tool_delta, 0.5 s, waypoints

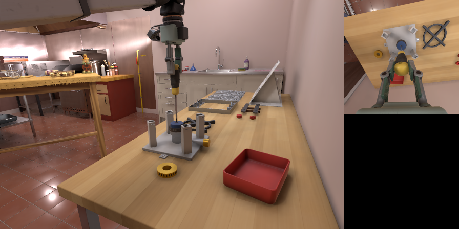R 7 34 652, 0 100 0, 57 0 82, 32. Base. Camera 311, -1 28 96, 100 4 0

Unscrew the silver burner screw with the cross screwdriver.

R501498503500500347468 B500500500
